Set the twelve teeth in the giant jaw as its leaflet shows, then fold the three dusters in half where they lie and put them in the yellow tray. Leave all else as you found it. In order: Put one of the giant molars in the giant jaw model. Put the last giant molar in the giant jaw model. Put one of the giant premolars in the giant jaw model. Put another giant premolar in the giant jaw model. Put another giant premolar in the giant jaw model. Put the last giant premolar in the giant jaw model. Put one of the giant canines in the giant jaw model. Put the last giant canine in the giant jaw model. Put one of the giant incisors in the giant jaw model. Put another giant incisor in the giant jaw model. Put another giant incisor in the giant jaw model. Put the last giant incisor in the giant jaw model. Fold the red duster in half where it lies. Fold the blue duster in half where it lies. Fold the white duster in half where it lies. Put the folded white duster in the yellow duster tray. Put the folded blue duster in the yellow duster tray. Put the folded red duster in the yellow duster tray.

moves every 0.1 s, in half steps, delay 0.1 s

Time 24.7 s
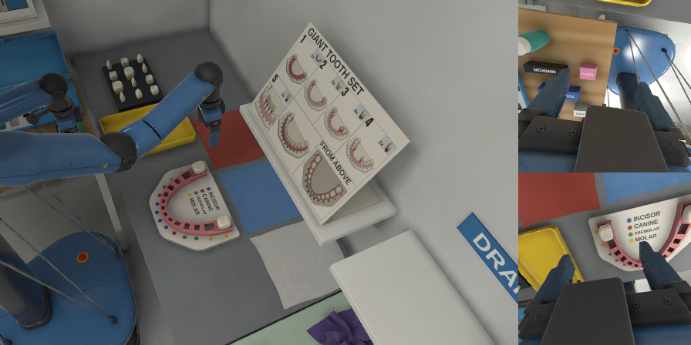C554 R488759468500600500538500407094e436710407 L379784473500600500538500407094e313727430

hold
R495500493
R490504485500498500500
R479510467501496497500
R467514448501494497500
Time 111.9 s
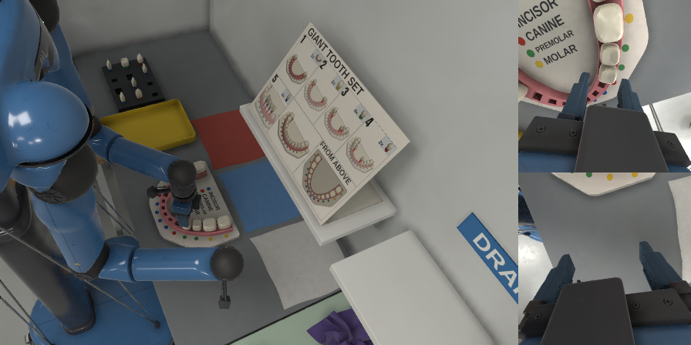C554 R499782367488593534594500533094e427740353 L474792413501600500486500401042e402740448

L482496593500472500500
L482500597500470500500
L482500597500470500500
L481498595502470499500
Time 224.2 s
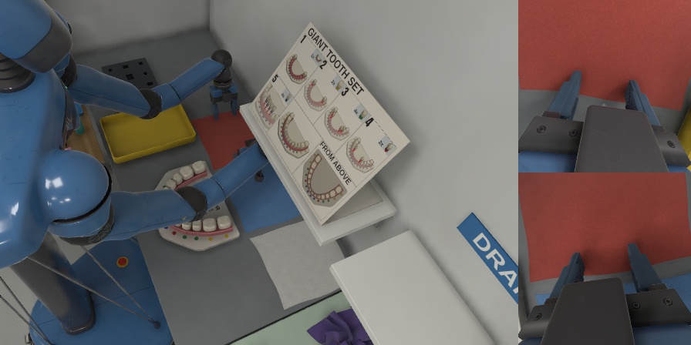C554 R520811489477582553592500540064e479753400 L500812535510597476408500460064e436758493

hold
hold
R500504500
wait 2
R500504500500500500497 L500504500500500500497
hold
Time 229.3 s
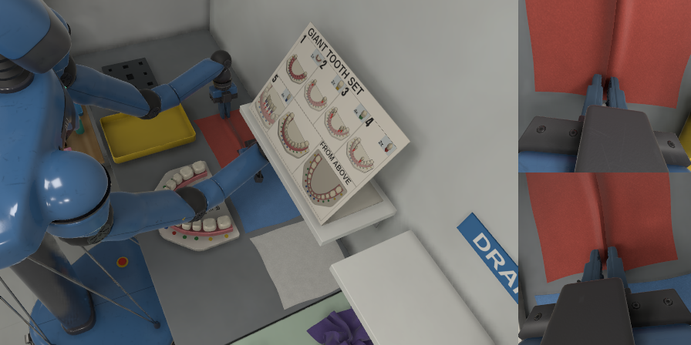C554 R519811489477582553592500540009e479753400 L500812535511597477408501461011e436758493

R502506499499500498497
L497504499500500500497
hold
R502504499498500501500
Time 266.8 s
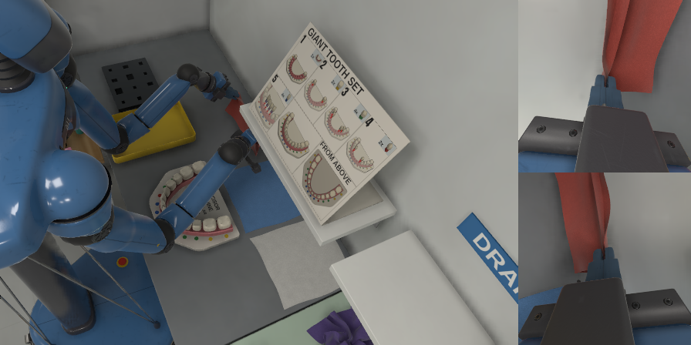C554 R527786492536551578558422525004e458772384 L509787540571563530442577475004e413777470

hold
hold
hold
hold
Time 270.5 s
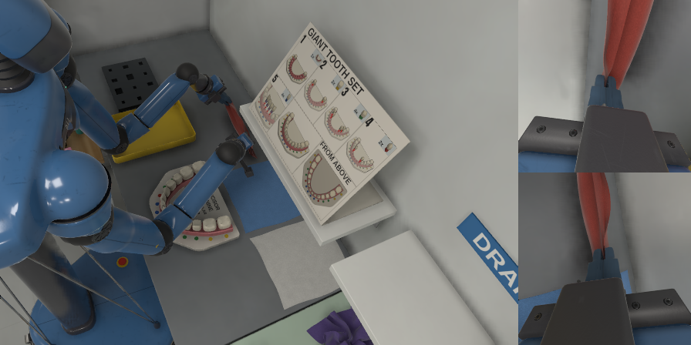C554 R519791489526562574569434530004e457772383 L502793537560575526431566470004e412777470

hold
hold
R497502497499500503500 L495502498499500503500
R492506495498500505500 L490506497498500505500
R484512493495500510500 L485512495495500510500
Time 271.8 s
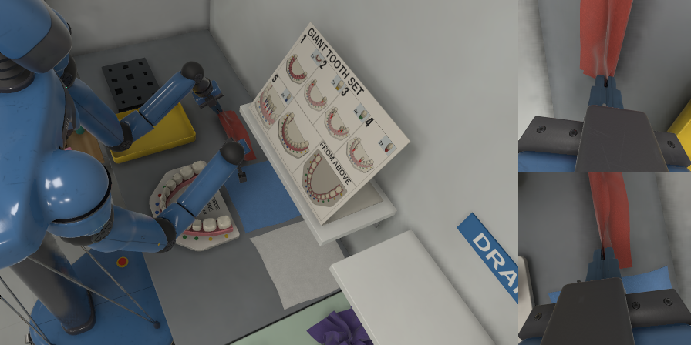C554 R511801485507576565585461537004e459771385 L493802533536592516415539464004e416775473

R482526492490500523500 L482528492490500525500
R484528491490500523500 L483526494490500523500
R487524494491500521500 L483524494491498521500
R490518495493500516500 L489518494493500516500
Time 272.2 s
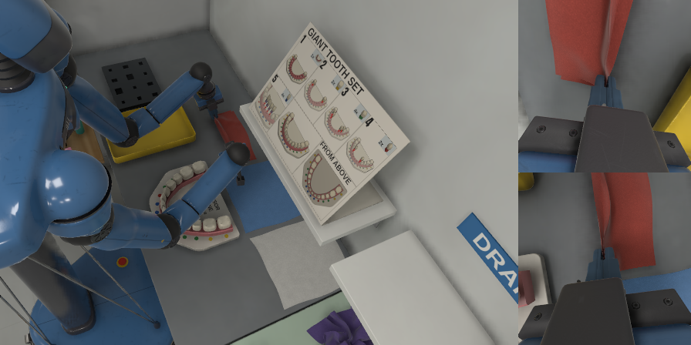C554 R507807484492580559590481539004e462769387 L489809531518598508410520461004e421773476

R494512496495500510500 L492512497497500510500
R499508496 L495508498498500505500
hold
L499508498499500503500
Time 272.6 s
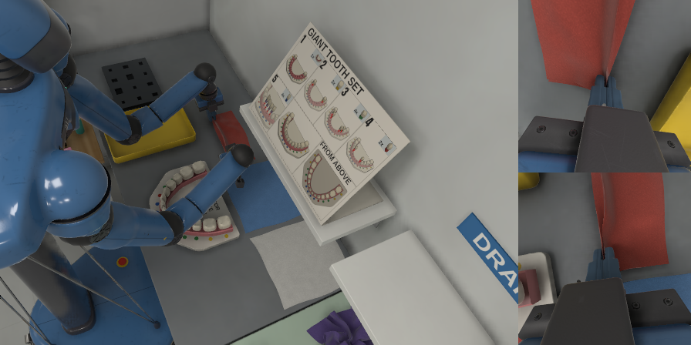C554 R505810483485581556591490539004e464768388 L487811530511599505409512461004e423772477

hold
R500500500500500500520 L497508499498500501520
R500498500
R500496500 L497506497
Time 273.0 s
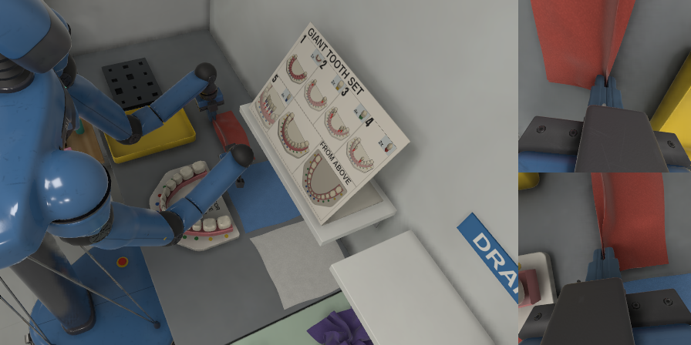C554 R505810483485581556591490539004e464768388 L487811530510599505409511460004e423772477

R497496497 L494504496
R492498497 L492500497
R485498495499498498500 L487498494502500499500
R483496494500498496500 L484498491501500497500
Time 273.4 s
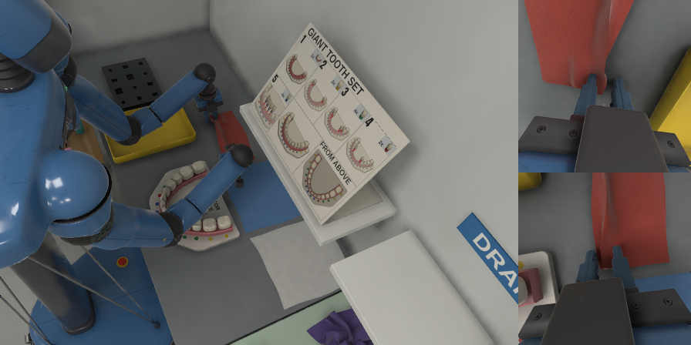C554 R505809483485581556591490539024e463768388 L486811530510599504409511460024e422772477

R479496491502500495500 L479498491502500495500
R477494490503500492500 L477494492503500492500
R477488490506500487500 L479488491504500488500
R479480491507500484500 L480480493507500484500
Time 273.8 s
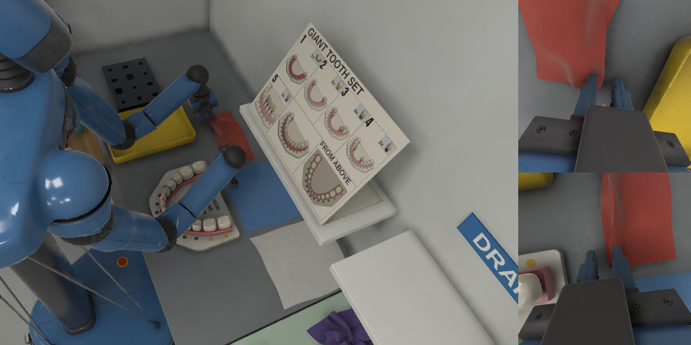C554 R500808481488581557591485540024e459771384 L482810528514599506409515461024e417775473

R483474494510500481500 L484472493509500479500
R490468495510500477500 L492466495510500477500
R497466499510500475500 L500464500510500477500
R503468503510500477500 L505468502510500477500
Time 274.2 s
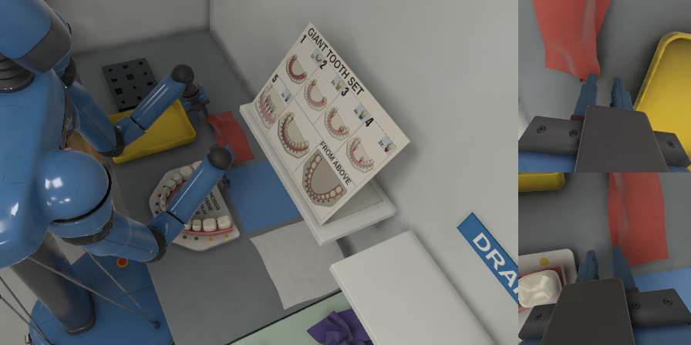C554 R497803479501578563587469538024e452775378 L479804526529595513413531462024e409778467

R503480503508500486500 L504480500505500485500
hold
L501500502
hold
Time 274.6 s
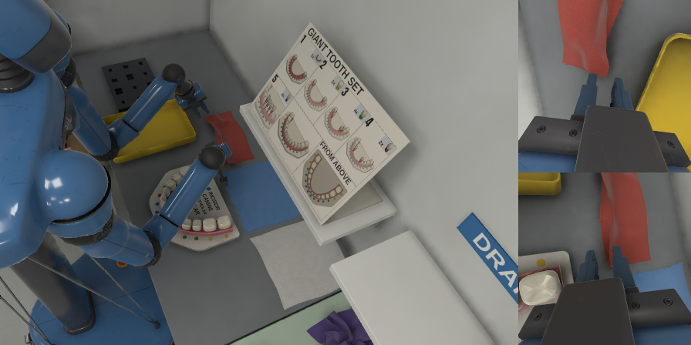C554 R497798479509574567583457536024e450776376 L479800526539591517417542464024e406779464

hold
hold
R505498502497500503519 L504500500496502501519
R516500507494502507500 L510500505490504502500
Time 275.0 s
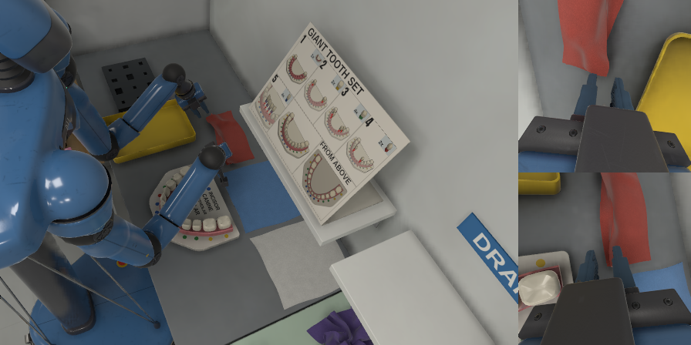C554 R497798479509574566583458536024e450776376 L479800527539591516417542464024e406779464

R528502513491502510500 L521500511482506503500
R537502518486502514500 L529500514476508505500
R543502522485504517500 L533498517472508506500
R545502521485504517500 L533496517471508507500
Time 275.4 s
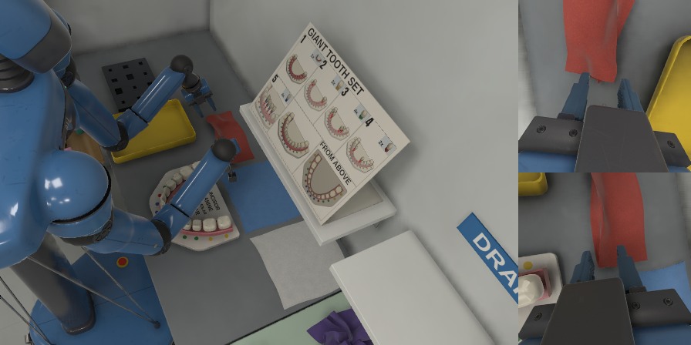C554 R504799483503580560587469538042e456772383 L485800529537593500414534462043e412776472

R544502519486502518500 L534496515468510506500
R543504517488502520500 L534498515471508507500
R543508517488500520500 L536502516477504513500
R543510517490500519500 L541508518485502521500
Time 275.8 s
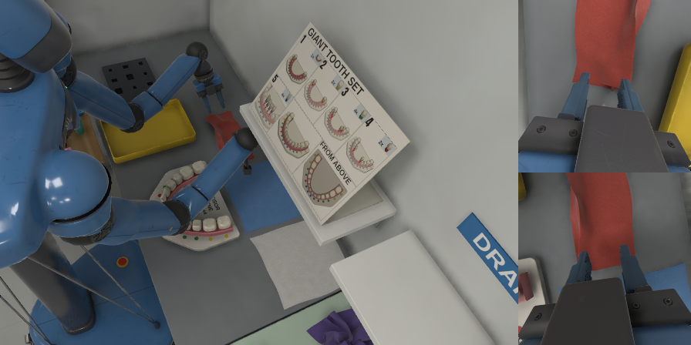C554 R514800487492585551591486538043e468763394 L492800533530593477410520461043e423768487

R540512514492500518500 L544512519490500523500
R535516512492500518500 L541514516492500523500
R523518508494500513500 L530518510494500517500
R510520503 L516522507497500510500
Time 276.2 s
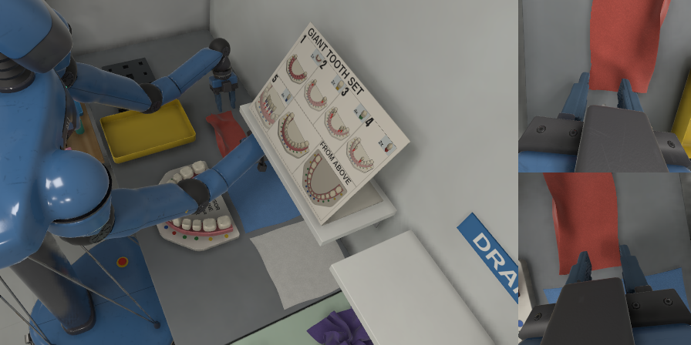C554 R522803491479587546592502539043e480749404 L502803537514594468408501461043e437756497

R502524499499500503500 L505524502500500504500
R499522498 L500524500500500504500
R499516498 L500520500
R500514500 L500514500
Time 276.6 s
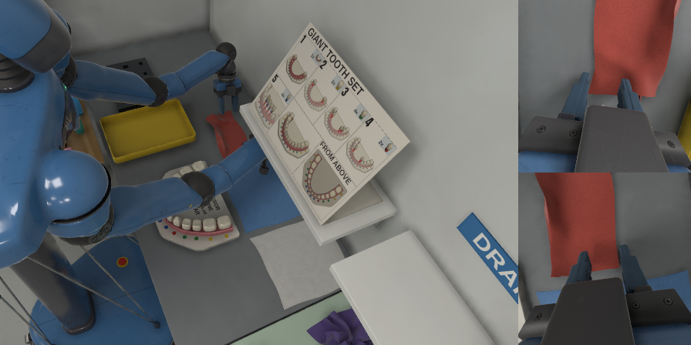C554 R523808491477587545592504539043e483744406 L503809537509594467408495461043e441750500

R500510500 L500510500
R498508501 L500510500
R500508500 L500508500
R500506500 L500508500
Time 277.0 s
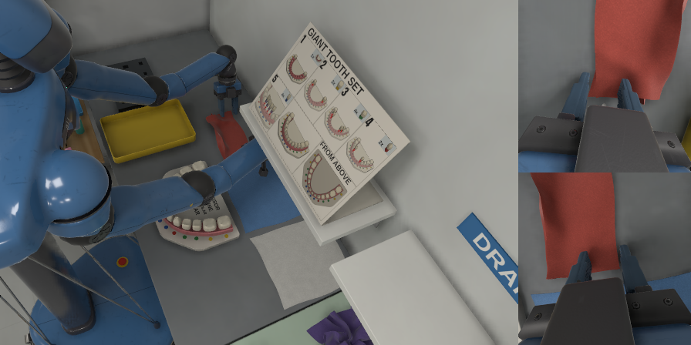C554 R523811491477587545592504539043e484744407 L503811537509594467408496461043e441750500

R500506500 L500506500
L500504500
R500504500498502501500
hold
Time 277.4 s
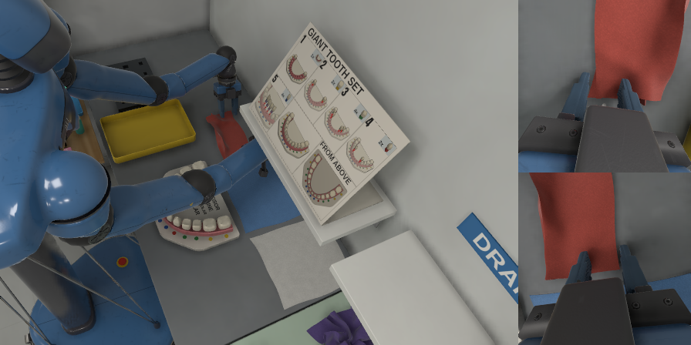C554 R523811491477586545592504539043e484743407 L503812537509594467408496461042e442750500

R500504500500500500500
hold
L500504500500500500497
hold
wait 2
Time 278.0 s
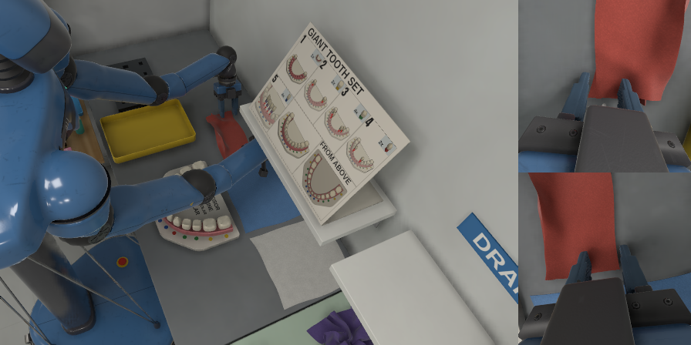C554 R523811491477586545592504539043e484743407 L503812537509594467408496461043e442750500

hold
L500504500500500500497
hold
L501504502499500498497
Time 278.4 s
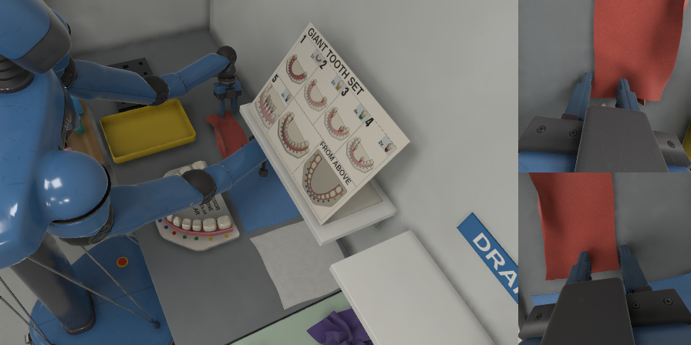C554 R523811491477586545592504539043e484743407 L503812537509594467408495461037e442750500

hold
L500504500500500500497
hold
L503506501502500499497
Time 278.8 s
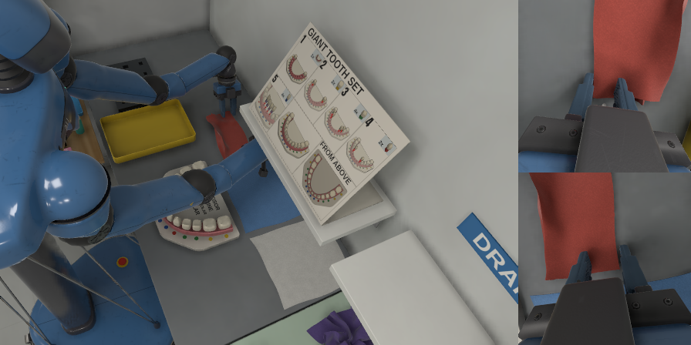C554 R523811491477586545592504539043e484743407 L503812537509594467408495462032e442750501

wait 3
L503504501
hold
L505504502499500498503
hold
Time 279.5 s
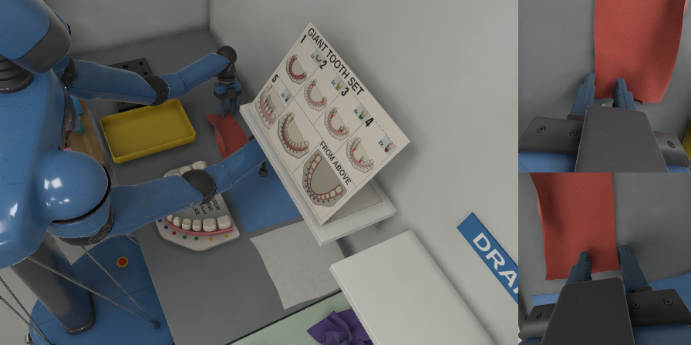C554 R523811491477586545592504539043e484743407 L503812537509594467408495462029e442750500

L505506502
hold
L503504501500498500497
L504504500
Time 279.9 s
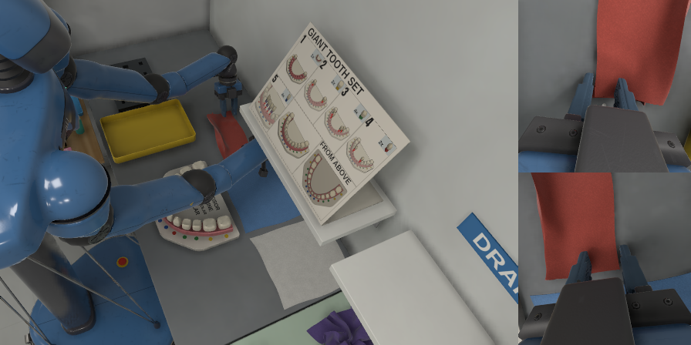C554 R523811491477586545592504539043e484743407 L504812538509594467408496462033e442748501

hold
hold
hold
hold
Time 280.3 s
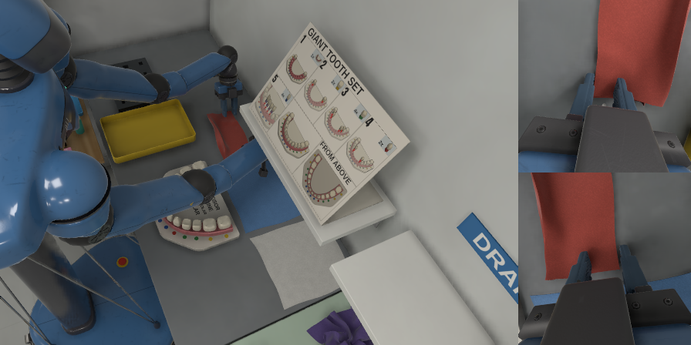C554 R523811491477586545592504539043e484743407 L504812538509594467408495461030e443748501

hold
L500496500500500500513
L500490500
L499488498
L497490497
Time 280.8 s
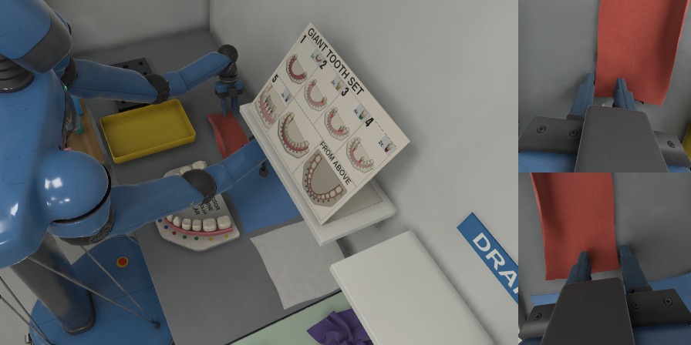C554 R523811491477586545592505539043e484743407 L504810538509594467408495461030e442749501

L496496495
L493500494
L496502495
L497504499
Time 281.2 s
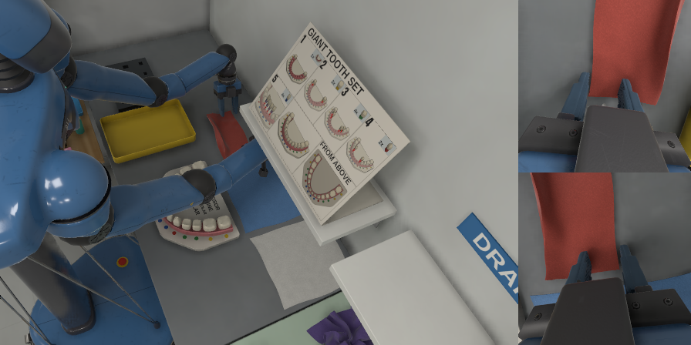C554 R523811491477586545592505539043e484743407 L503810537509594467408495461043e441751500

L500508500
L503512501
L505512502
L503508501
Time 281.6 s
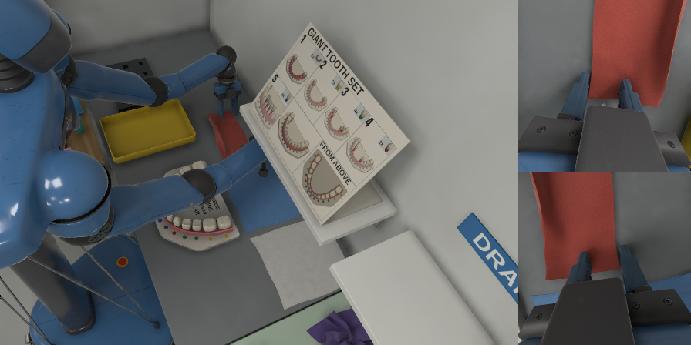C554 R523811491477586545592505539043e484743407 L503812537509594467408495461043e441750500

hold
L503504501
hold
hold
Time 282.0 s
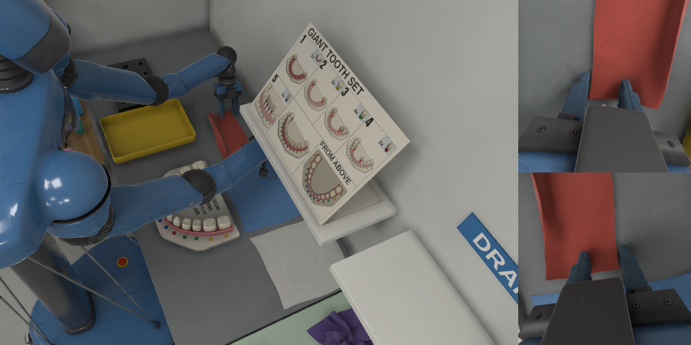C554 R523811491477586545592504539043e484743407 L503812537509594467408495461043e442750500

R500504500500500500497 L500504500502500499497
hold
hold
L503504501499502498497
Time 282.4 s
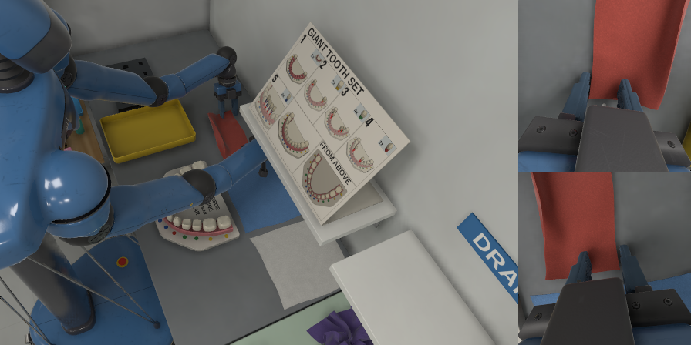C554 R523811491477586545592504539043e484743407 L503812537509594467408495461041e441750500

R500504500500500500497 L503504501
L503504501500500500497
R503504501500500500497
L503504501500500500497
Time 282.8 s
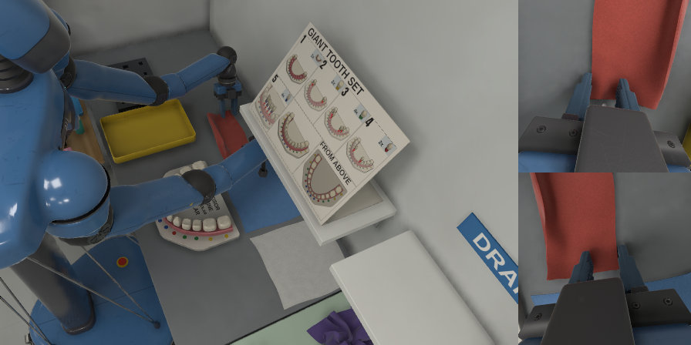C554 R523811491477586545592505539035e484743407 L503812537509594467408495461037e442750500

R502504499499500498497
L503504501501500497497
R500506500500500500497
L500504500500500500497
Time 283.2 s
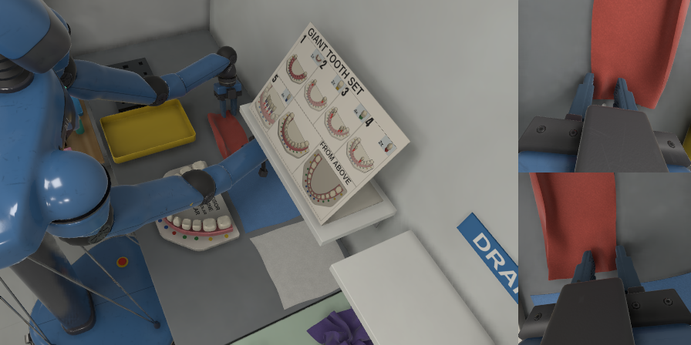C554 R523811491477586545592505539029e484743407 L503812537509594467408496461031e442750500

R503506501499500498497
L503506501500500500497
R500504500500500500497
hold
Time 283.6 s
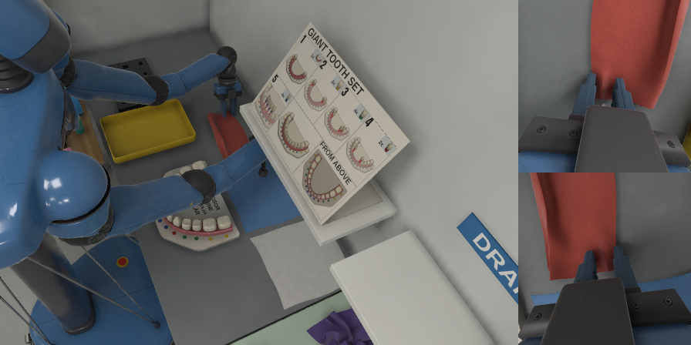C554 R523811491477586545592504539024e484743407 L503812537509594467408495461026e442750500

R503506501 L500504500
R500506500
hold
R497506499 L497506499
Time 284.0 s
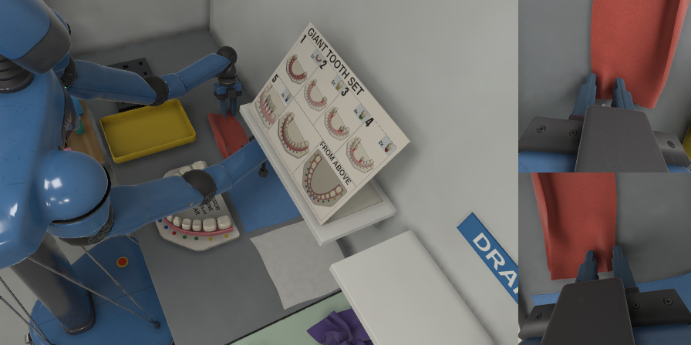C554 R523811491477586545592505539024e484743407 L503812537509594467408495461026e442750500

R497506499498500501503
R497506499 L497504497
R495506498 L495506498
L495506498499500503500
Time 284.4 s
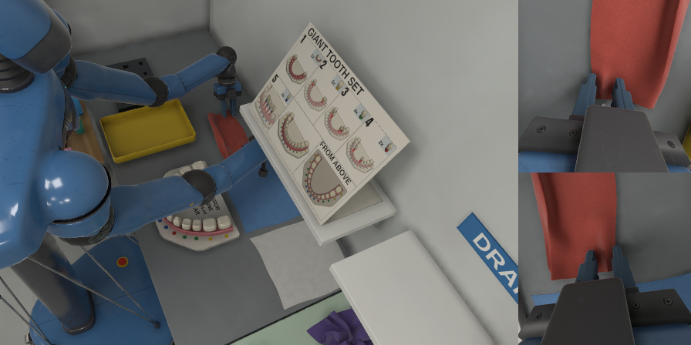C554 R523811491476586545592505539025e484743407 L503812537509594467408496461026e441750500

R493506498498500501497
R493506498 L494506496
L492506497
R495506498
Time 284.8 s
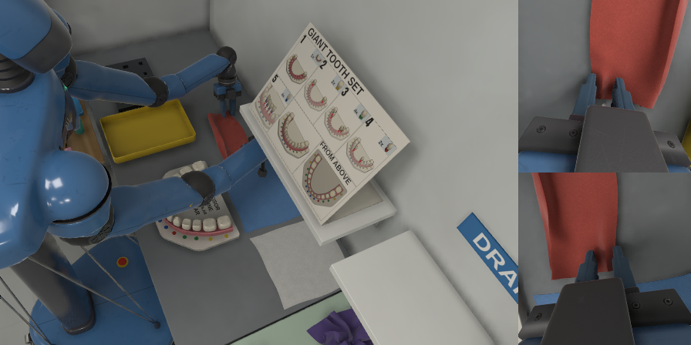C554 R522811491476586544592505539024e483744407 L503812537509594467408495461026e441751500

R495506498 L493506498
R493506498499500503500 L492506497499500503500
R492506497
R495506498498500501503
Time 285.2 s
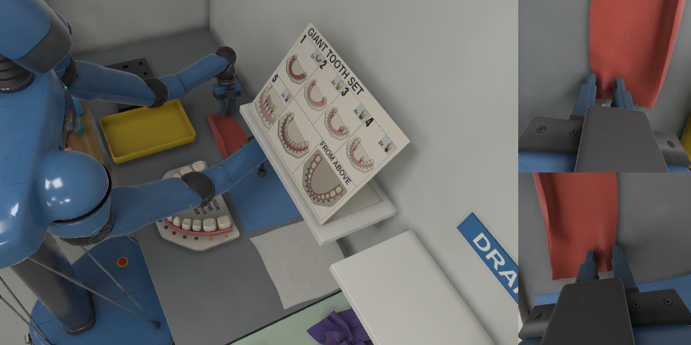C554 R521811490476586544592506538024e483744406 L502812536508594467408495462026e441751499

hold
hold
hold
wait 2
R495504498501498502497 L495504498498500501497
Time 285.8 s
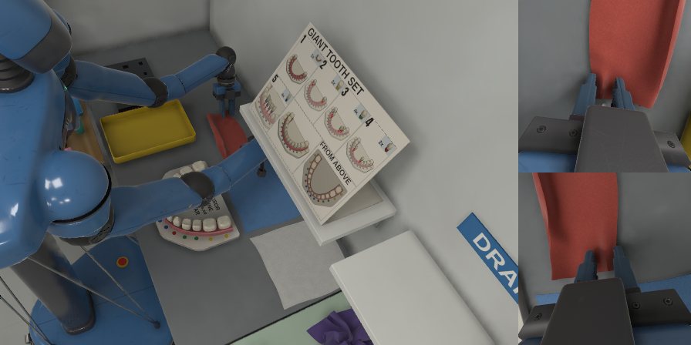C554 R521811490476587544592506538026e483745406 L502812536508594467408494462026e441751499

hold
R497506499498500501500
hold
L497506499501498502497
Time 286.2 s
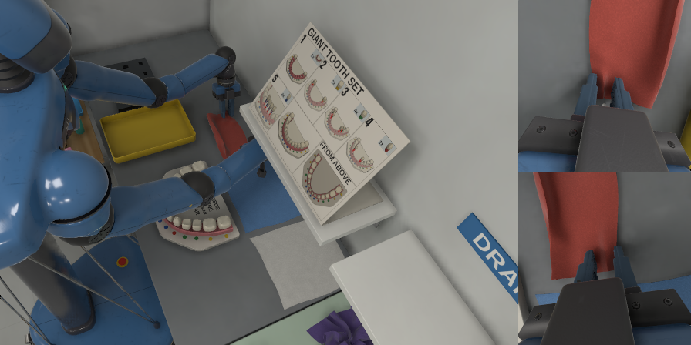C554 R521811490475586544592507539027e483744406 L502812536508594466408494462023e441751500

hold
L497506499500500500497
R497504499500500500497
L500506500500500500497
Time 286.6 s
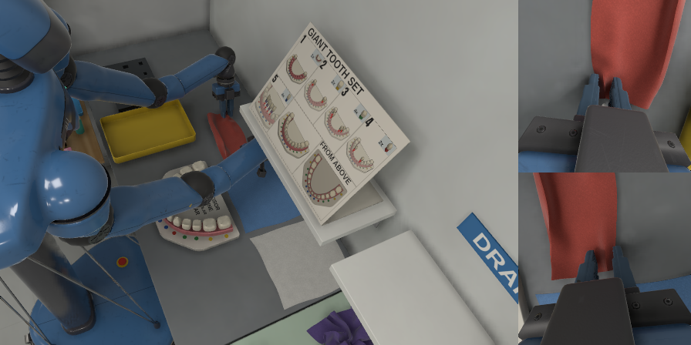C554 R521811490475586544592506539023e483744406 L501812536508594467408494461019e441751499

R497506499500500500497
L500506500498500501497
R500506500498500501497
R500506500 L500506500500500500497
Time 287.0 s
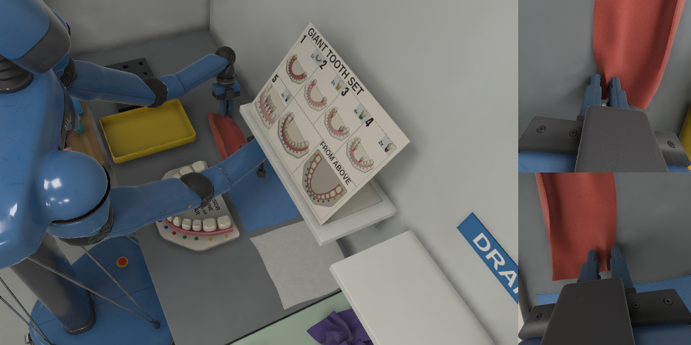C554 R521811490476586544592506539018e483745406 L501812536508594466408493461014e441751500

R500506500500500500497
L500506500500500500497
R500506500498500501497
L500506500500500500497
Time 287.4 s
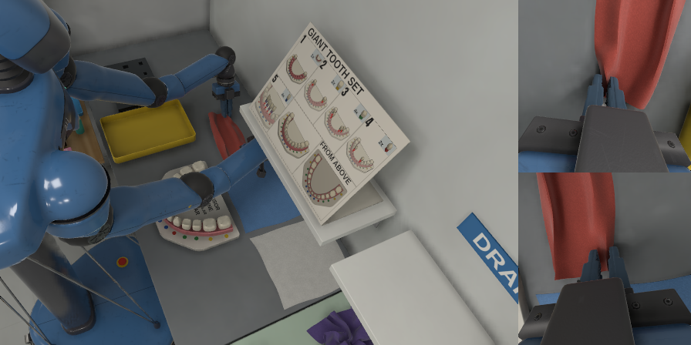C554 R521811490475586544592506539014e483745406 L501812536508594466408493461010e441751500

R500506500500500500497
hold
R500506500500500500497
hold
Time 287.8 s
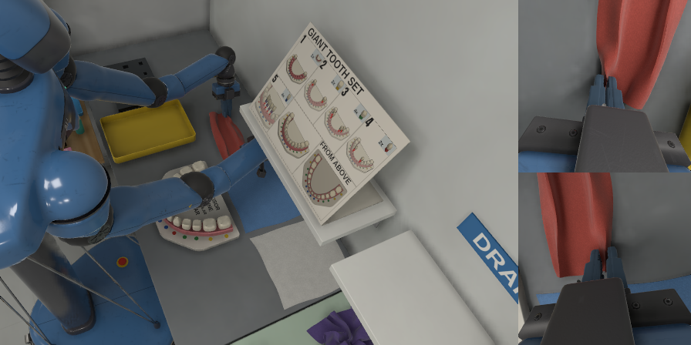C554 R521811490475586544592507539008e483744406 L501812536508594466408494461005e441751500

R500506500500500500497
hold
hold
L500506500500500500497
R500506500499500498500 L502506499501500497500
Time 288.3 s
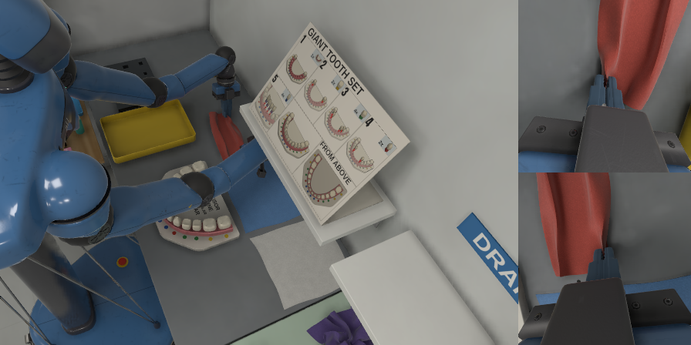C554 R521811490475586545592506539003e483745406 L501812536508594466408494461005e441751500

R502506499
R503506501499500498500 L503506501499500498507
R504506500 L503506501500500500507
R504504500 L504506500
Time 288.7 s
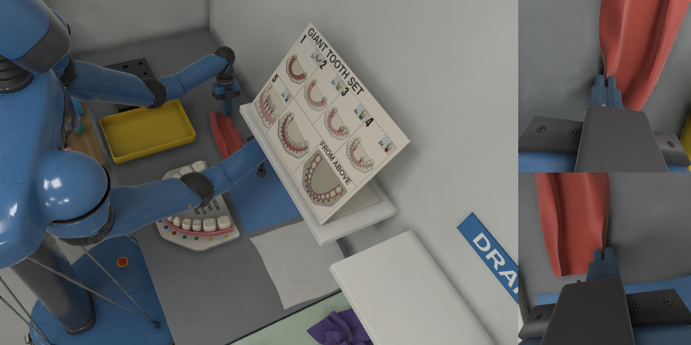C554 R521811490476586544592505539003e483745406 L502812536509594467408495461003e440751499

R505504502 L505506502
R505504502
R507504502 L505504502
L505504502
